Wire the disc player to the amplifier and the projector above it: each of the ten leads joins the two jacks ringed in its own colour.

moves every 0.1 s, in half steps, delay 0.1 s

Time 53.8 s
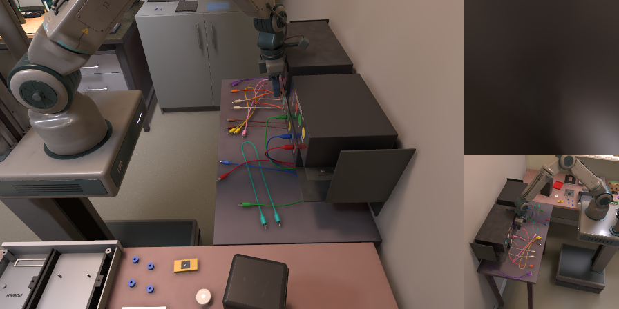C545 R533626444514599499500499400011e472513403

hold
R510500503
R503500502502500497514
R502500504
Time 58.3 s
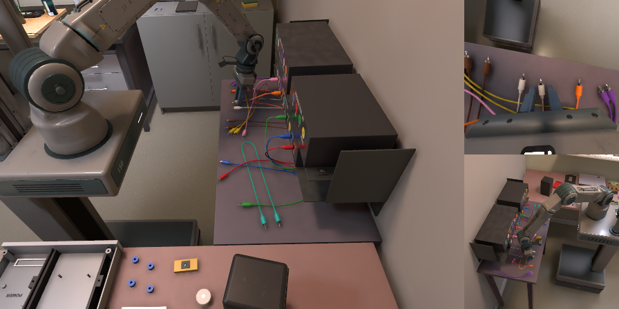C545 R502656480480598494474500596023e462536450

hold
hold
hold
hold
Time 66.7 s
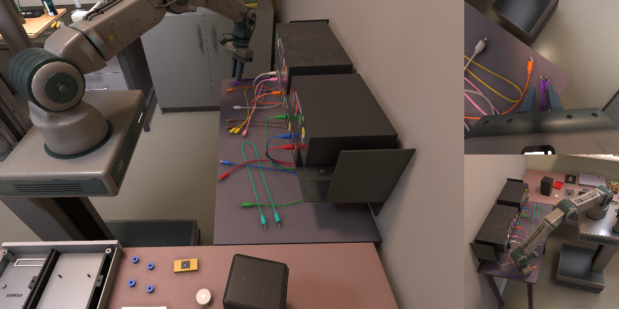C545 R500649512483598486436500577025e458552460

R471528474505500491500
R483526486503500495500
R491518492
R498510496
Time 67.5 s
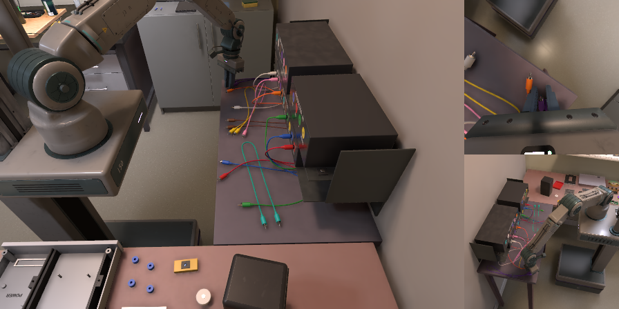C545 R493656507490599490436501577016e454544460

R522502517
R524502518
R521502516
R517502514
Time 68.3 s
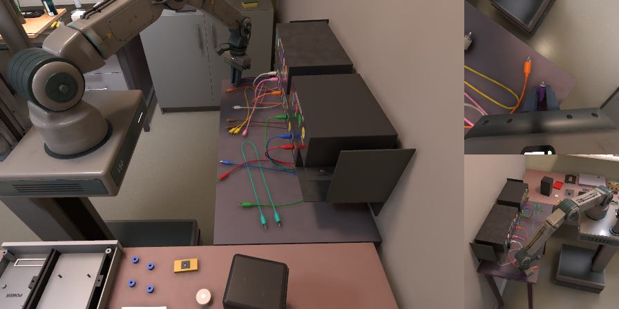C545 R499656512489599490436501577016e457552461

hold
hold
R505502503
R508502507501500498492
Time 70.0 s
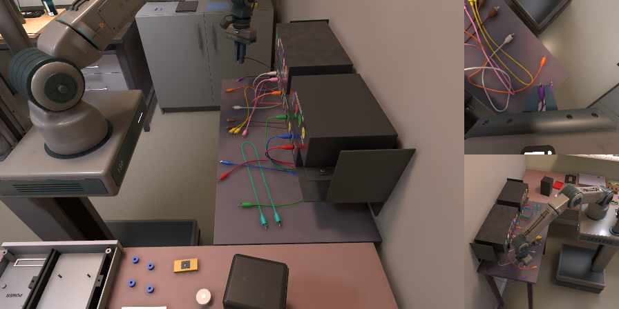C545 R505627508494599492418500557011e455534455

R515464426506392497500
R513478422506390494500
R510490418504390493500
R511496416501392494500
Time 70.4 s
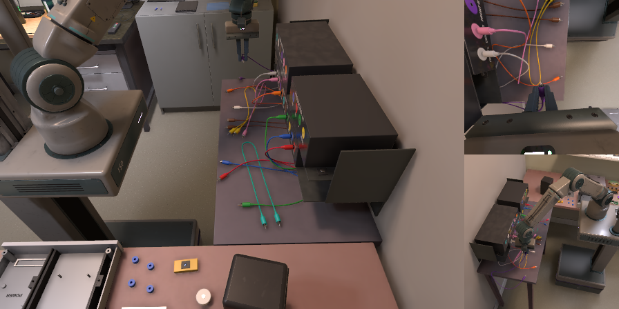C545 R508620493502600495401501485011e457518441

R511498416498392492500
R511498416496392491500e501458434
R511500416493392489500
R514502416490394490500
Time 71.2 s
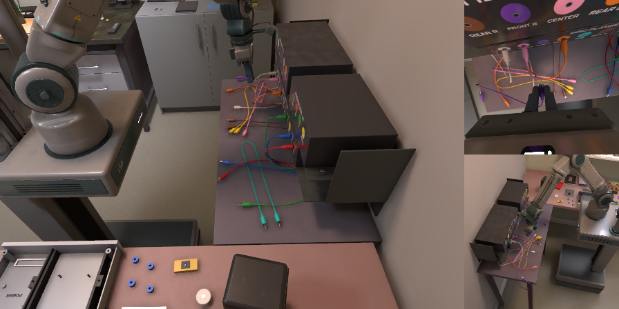C545 R513621459518598500492501400011e459503413

R517514491
hold
hold
hold
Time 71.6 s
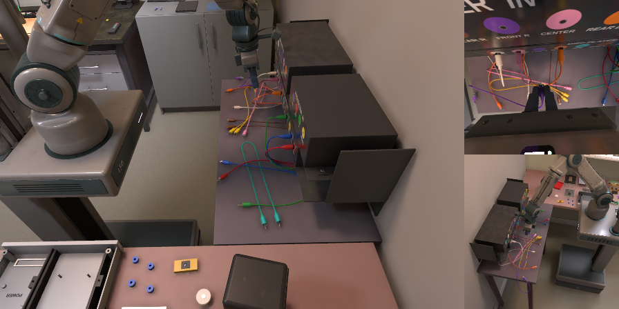C545 R517624455518598501500500400011e462505410

hold
R500500500500498500500
hold
hold
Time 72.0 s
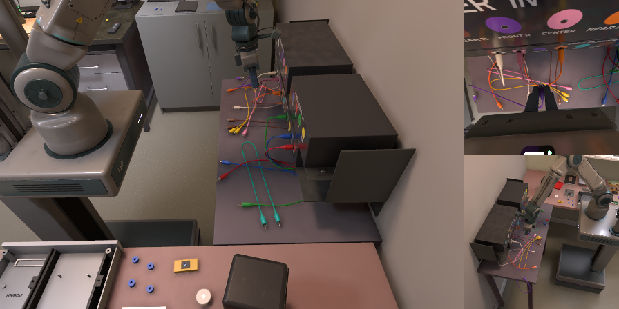C545 R517624455518598501501500400011e462505410

R519504499498502499500
R539510497
R557512498
R559510497
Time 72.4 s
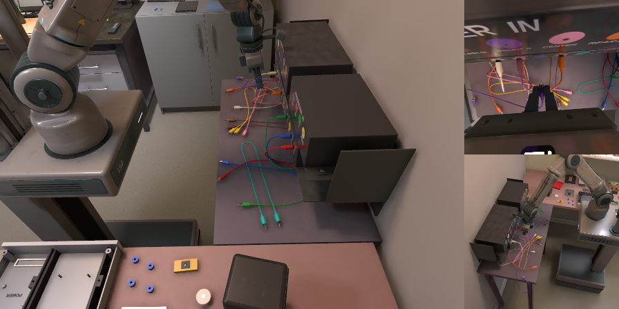C545 R522625455518598500500499400011e464507411

R549506498
R535504499
R523500500
R514500499
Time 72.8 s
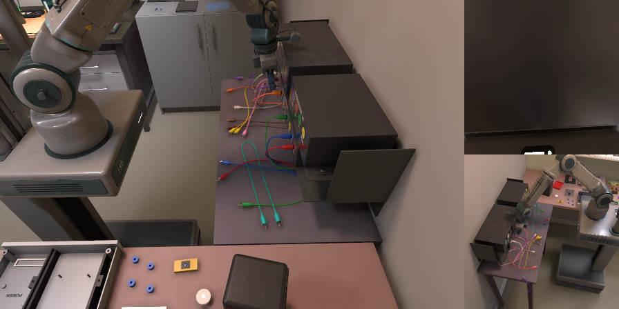C545 R530626455518598500500500400011e470512410

R513498501
R516498500
R519498499
R522498501
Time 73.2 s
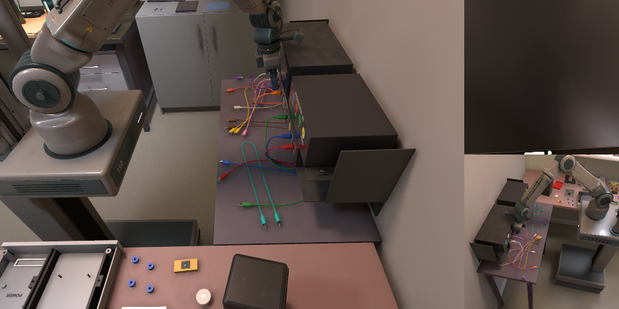C545 R533626455518598499500499400011e471514409

R524498502
R522498501
R520498502
R520498502501500494500
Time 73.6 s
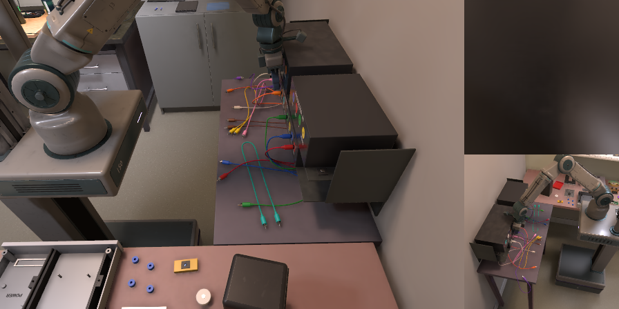C545 R534626455516599499500499400011e472515409

hold
hold
R511498502
R504498500501500494515
R502498501
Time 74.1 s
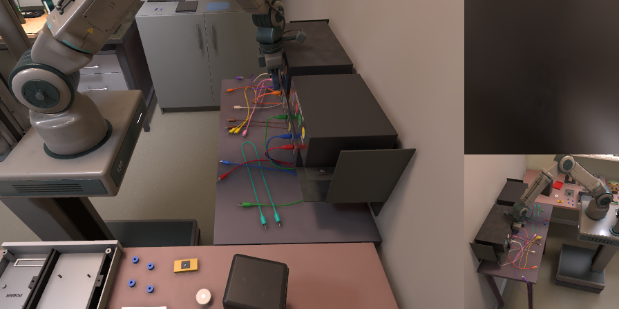C545 R534626455517599499500499400011e472515409

hold
R498500499
R497500498
R481496501
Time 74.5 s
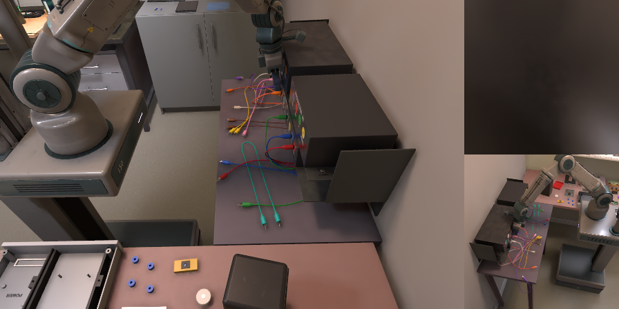C545 R534626455519598499500499400026e472514409

R460490505
R431482520
R409478542500502500500
R412482576498512499500
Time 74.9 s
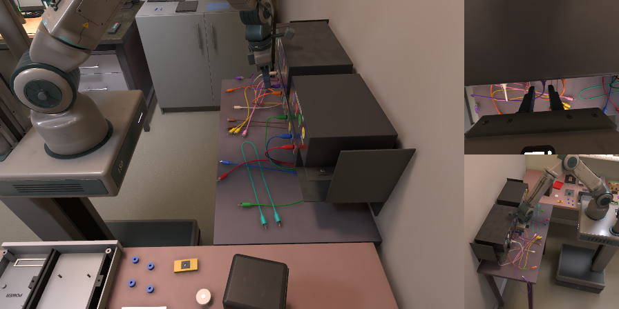C545 R524624457519598499500499400026e467510410

R429488602498522499503
R451496622498528499500
R463498629498532496500
R468500632499534495500e473546602
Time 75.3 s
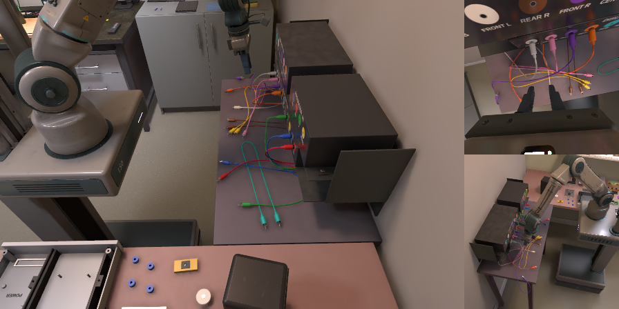C545 R511621479520598495484498401029e459508424

R470502633499534495500
R472510629499532495500
R475524624499532495500
R476552613498532492500
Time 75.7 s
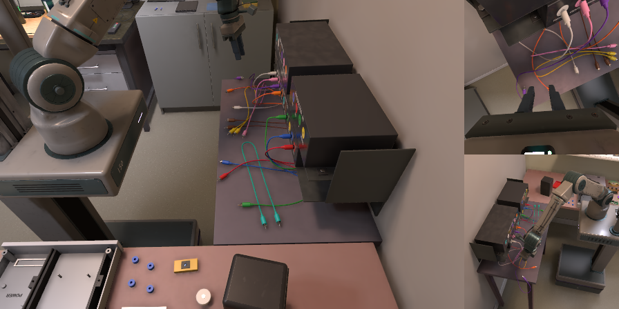C545 R506622503522597490464498407029e454520444

R480578595498530492500
R488598560500522493500
R496602528502514497500
R500580507502508497500
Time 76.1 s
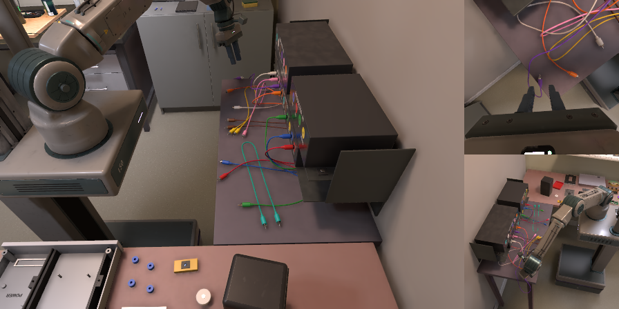C545 R501639523524596483444499417029e451542462

R502552501
R501522498
R501508498
hold
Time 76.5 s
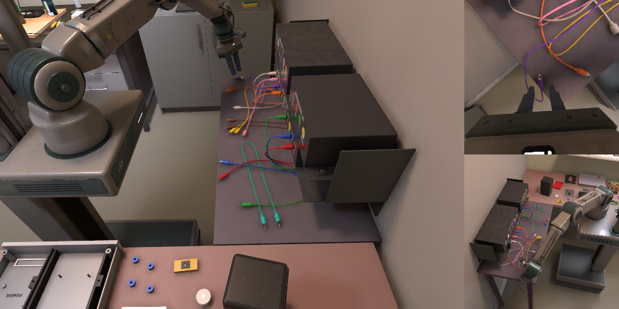C545 R501649524524595483442500418029e451551465

hold
hold
R504506498498498496495
R508514498495498493500
R508522498493500492500
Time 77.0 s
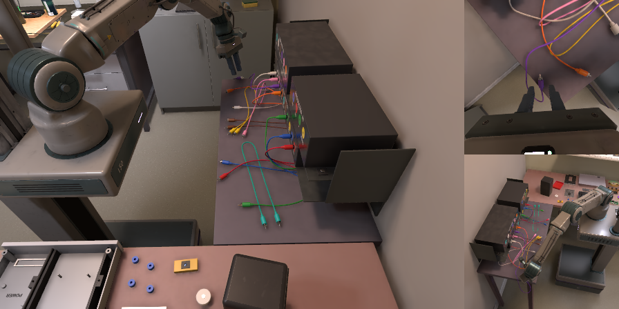C545 R502649524525595483443500418029e451552465

R509524496495500493500
R507520495
R506516497
R504508498
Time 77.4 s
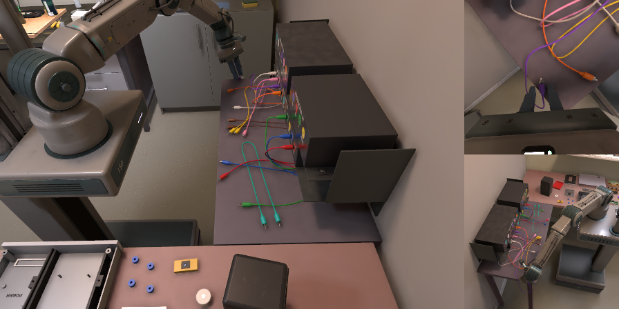C545 R504654523530593479443500418024e450556467

R503504499
hold
hold
hold
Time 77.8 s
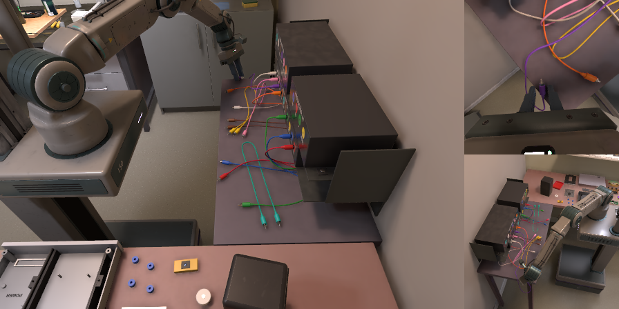C545 R504655523530593480443500418024e450557467

R498500499500500500476
hold
hold
hold
hold
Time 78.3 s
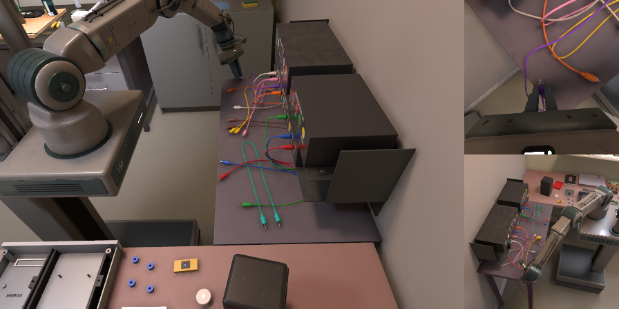C545 R504655523530593480443500418011e450557467

hold
R501482498
R501460498
R500424500
R500398496
R500380484500494504500
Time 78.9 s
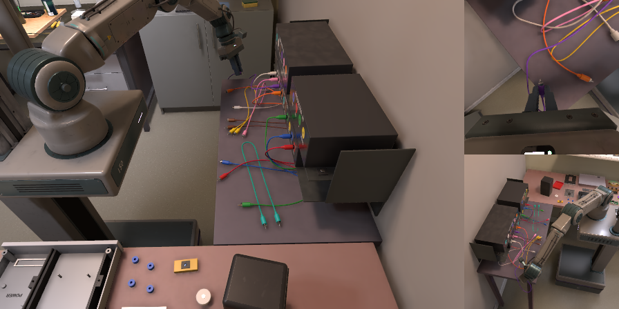C545 R504647523530593480443500418011e450552466

R501382466499488509500
R503394442501478514500
R505408420502472520500
R505428399503468523500
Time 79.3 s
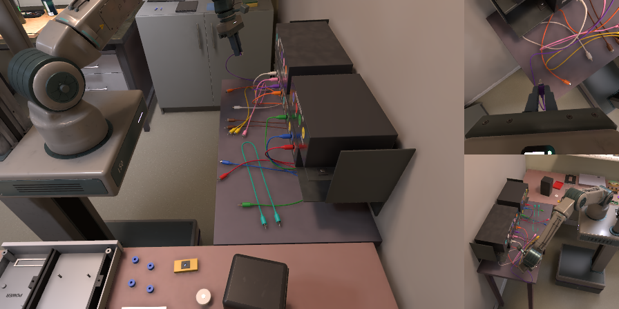C545 R504624517527595483450498413011e451531456

R504444389506466522500
R504456385506464522500
R506460381507464520500
R507462379507466520500
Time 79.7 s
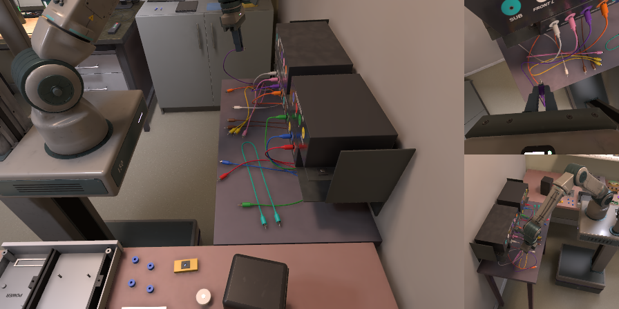C545 R505612498517598490470496405011e455511434

R509462380508466518500
R511464389507472516500
R518470402506482510500e493470429
R524480435501490505500
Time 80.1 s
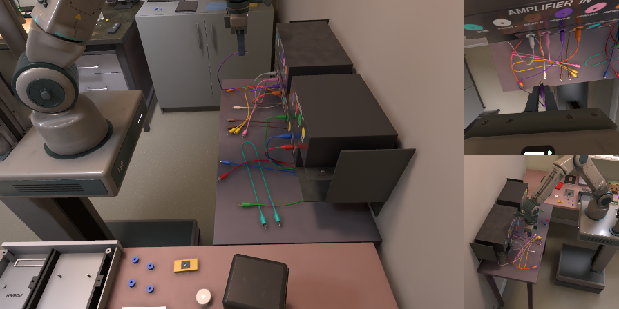C545 R507603470504600499497499400011e456501412

R525490468
R517498491
R506500497
hold
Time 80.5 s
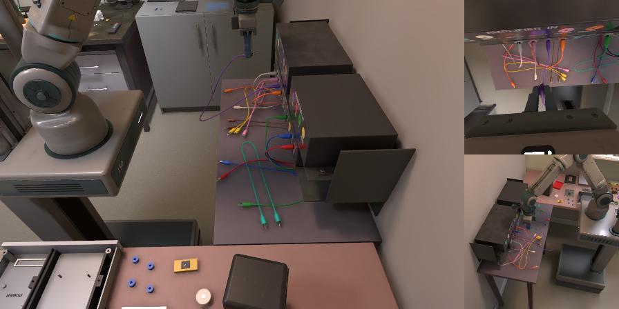C545 R511601461501600500501500400011e456499406

hold
hold
hold
hold
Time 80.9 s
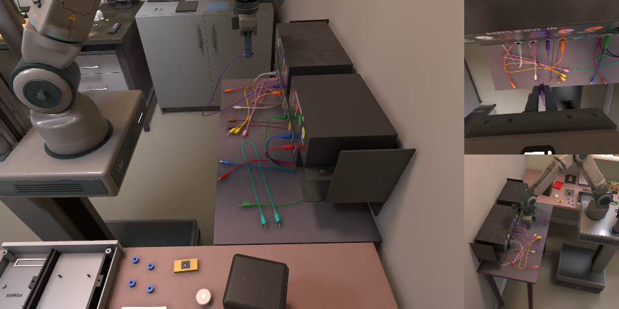C545 R511601461501600500501500400011e456499407

hold
R526500499
R552502498
R574504496499502502500
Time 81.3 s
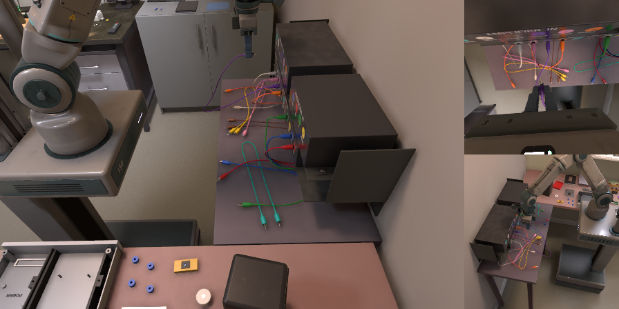C545 R511601461501600500501500400011e457500407

R577502498
R565500499
R547500499
R530500501
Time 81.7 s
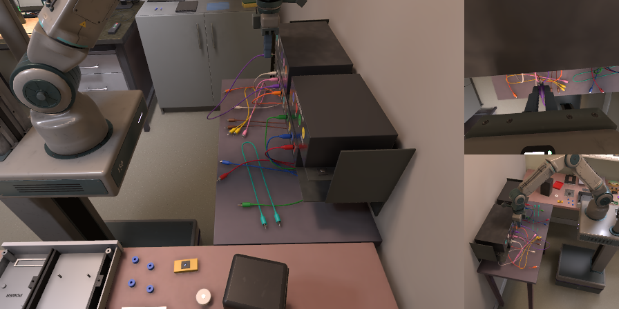C545 R527601461500600499500499400011e466508408

R518498501
R513500501
R516500500
R522500501
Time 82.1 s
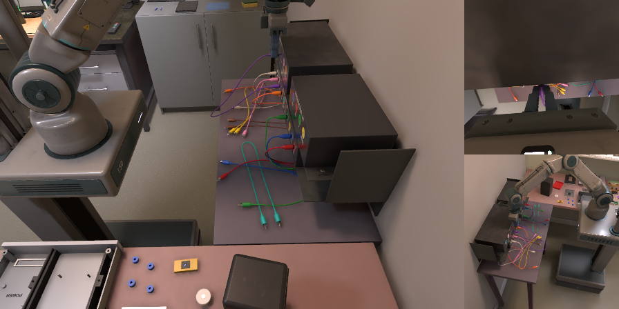C545 R531601461500600499500499400011e468510409

R527500502
R531500502
R534500501
R534500501
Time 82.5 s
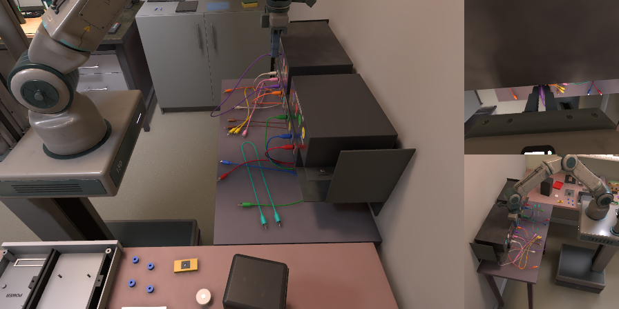C545 R531601461497600498500498400011e470512409

R532500500
hold
hold
R532500500
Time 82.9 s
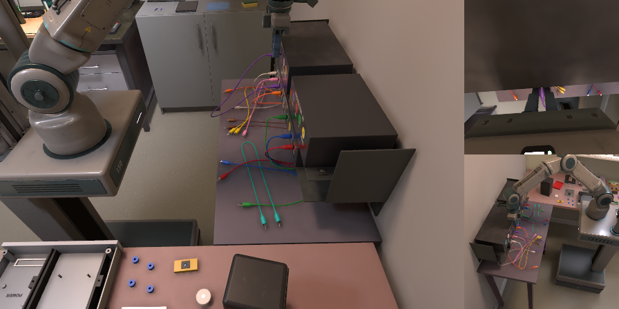C545 R532601461497600499501499400012e470513409

R535500499
hold
R527498502
hold
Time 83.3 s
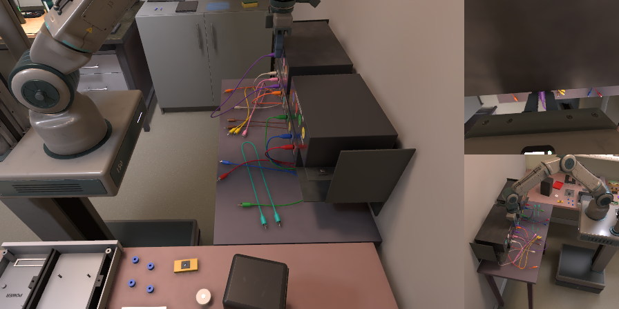C545 R534601461497600499501499400012e471514409

hold
R505498499
R487498499
R462498499
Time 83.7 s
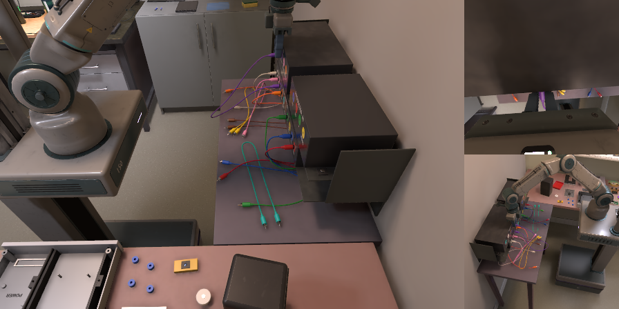C545 R534601461499600499500499400011e471513409

R438498499
R427498502
R427498502
R442498501
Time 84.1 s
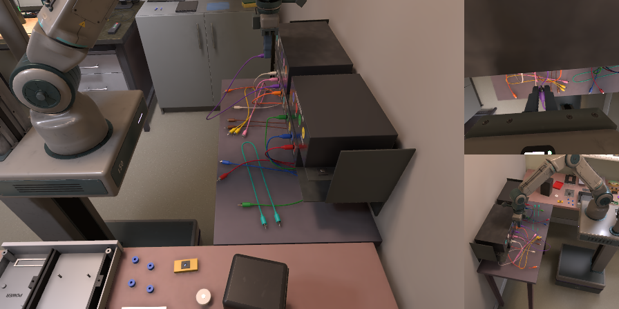C545 R524601460501600499500499400011e464505407

R462500499
R482500499
hold
R501500498
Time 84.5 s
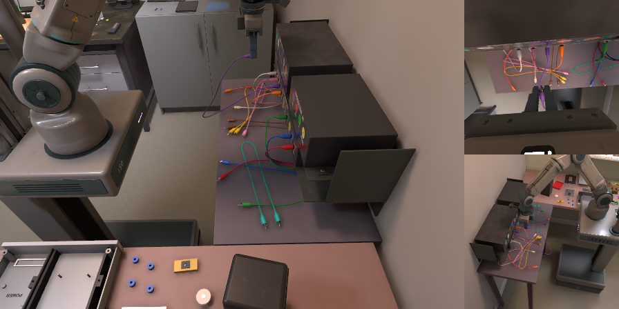C545 R514601461501600499500499400011e459501407

R502500497
hold
hold
hold
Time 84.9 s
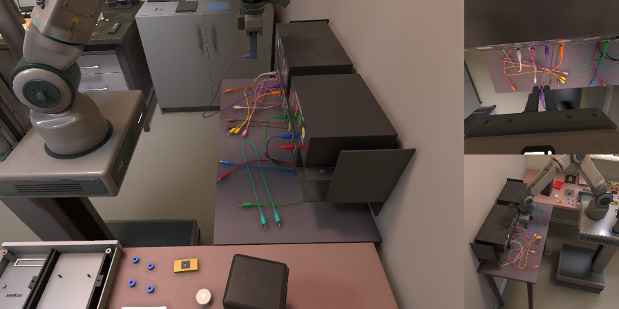C545 R515601460501600499500499400011e459501406

R486504501
R469510505500498500500
R454524524500488500500
R449538549499478502500
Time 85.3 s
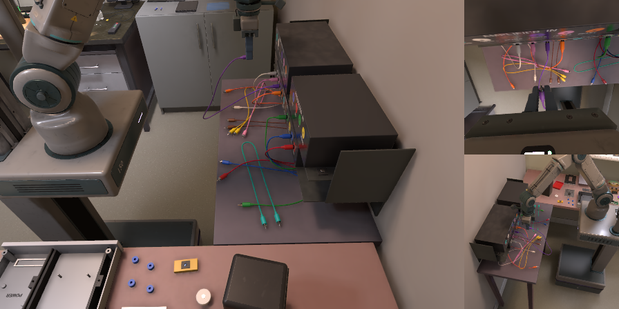C545 R512602461501600499501499400011e458500406

R456550572497464505500
R471554582497452505500
R483564581497446505500
R488574572497444505500
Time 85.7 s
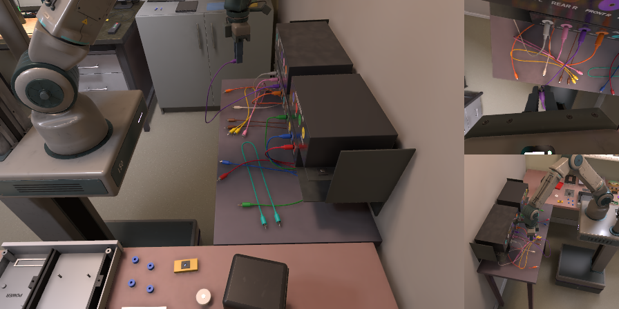C545 R503613476498600497529498404011e462506414

R491586555499446506500
R493596540499446506500e537572544
R496602523500450504500
R499604513500456504500
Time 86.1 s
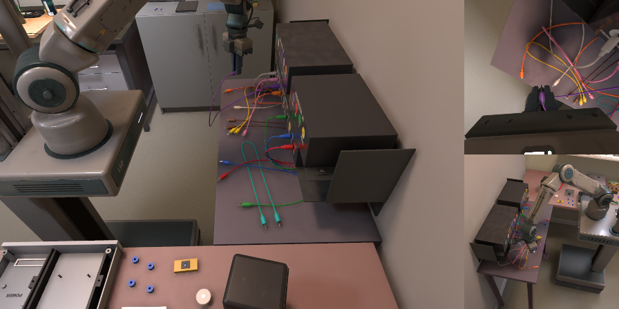C545 R501631487495600494564498423011e471521425

R500600504501470503500
R500590500501484503500
R498566499
R500542500
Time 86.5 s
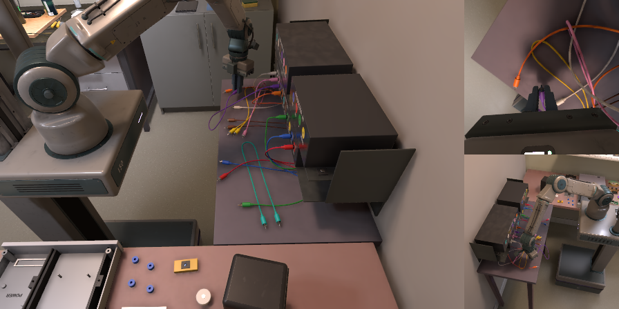C545 R501651488494600493577500437011e477535430

R501524498
R501514498
R500508500
hold
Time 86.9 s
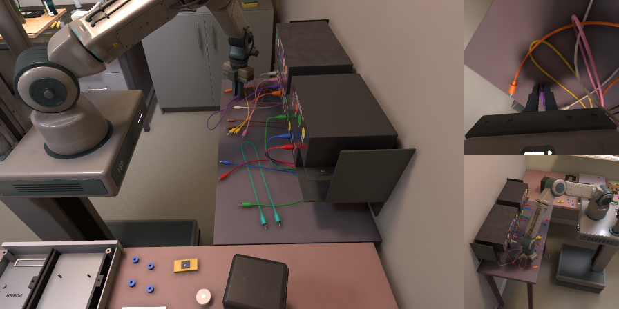C545 R501656488494600493577500436011e478540431

hold
R500502500500500500510
R500502500500500500507
hold
hold
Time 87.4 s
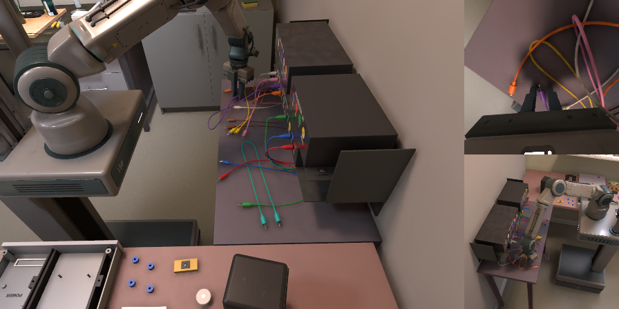C545 R501656488494600493577500436021e478540432

R499498497504500498500
R498498496507500495500
R495500493510502490500
R493502492515502486500
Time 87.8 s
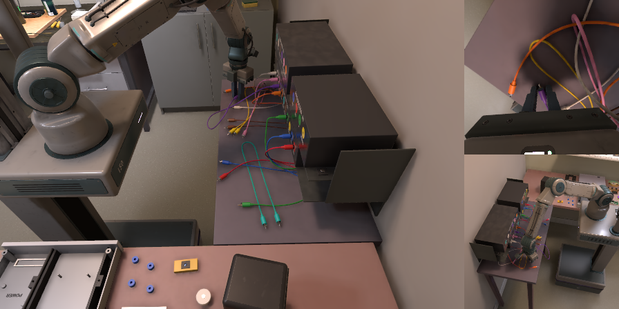C545 R501656487496600495577500437018e478538431

R491502492516500484500
R493502492514500487500
R494502494508500493500
R496504495504500498500
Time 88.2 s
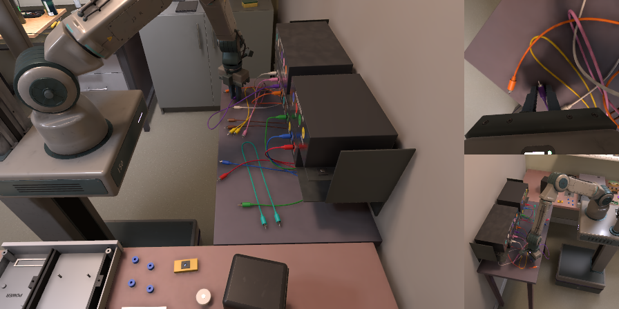C545 R500657486506600505577499436018e475531430

R498504496
hold
hold
R499504497497500501482
